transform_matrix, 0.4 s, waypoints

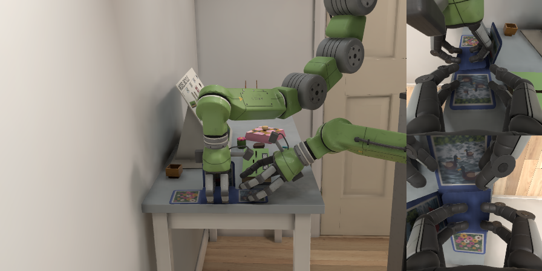R 545 -81 5, -4 -10 -99, 39 91 -11, 20, tips 18 -18 131, 18 18 130, -18 18 131, -18 -18 131. L 466 -71 29, 78 -36 -51, -42 -91 0, 55, tips 18 36 147, 18 -36 147, -18 -37 147, -18 37 147. Base. Camera 880 860 457, -29 -92 -27, -95 32 -5
right matrix: -0.919 0.391 -0.042 0.545 0.393 0.914 -0.101 -0.081 -0.001 -0.109 -0.994 0.005; gripper: 0.020; thumb: 0.018 -0.018 0.131; index: 0.018 0.018 0.130; middle: -0.018 0.018 0.131; ring: -0.018 -0.018 0.131
left matrix: 0.465 -0.422 0.779 0.466 -0.217 -0.907 -0.362 -0.071 0.859 -0.001 -0.513 0.029; gripper: 0.055; thumb: 0.018 0.036 0.147; index: 0.018 -0.036 0.147; middle: -0.018 -0.037 0.147; ring: -0.018 0.037 0.147
base: 0.000 0.000 0.000

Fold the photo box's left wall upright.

right matrix: -0.919 0.391 -0.040 0.543 0.393 0.914 -0.101 -0.086 -0.003 -0.109 -0.994 0.060; index: 0.018 0.017 0.130
left matrix: 0.473 -0.423 0.773 0.465 -0.221 -0.906 -0.360 -0.070 0.853 0.000 -0.522 0.024; middle: -0.018 -0.035 0.147; ring: -0.018 0.035 0.147
